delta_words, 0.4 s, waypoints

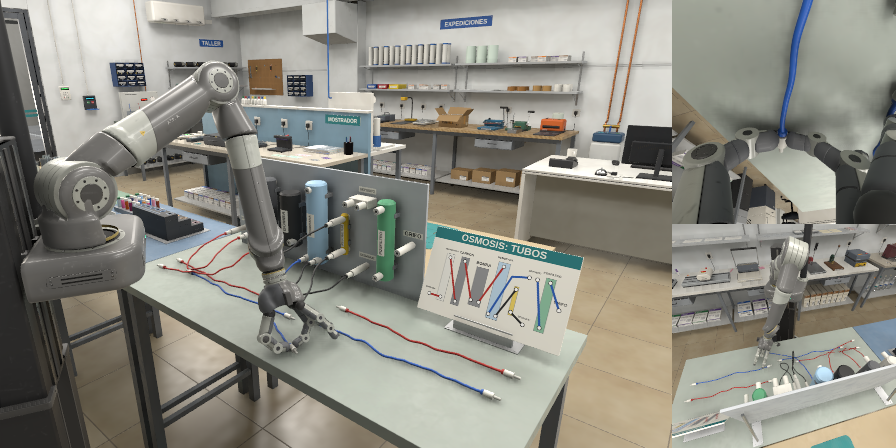R -118 664 1008, 23 94 -24, 85 -7 52, 7, tips 0 -18 158, 30 125 157, 0 12 160, -30 108 169. Base. Camera 670, 0 31 95, 100 1 0

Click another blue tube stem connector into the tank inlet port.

R right 1 up 60 away 6 tipaway 1 ccw 11 close 7t500521486i500487510m500468476r500486507 B500500500
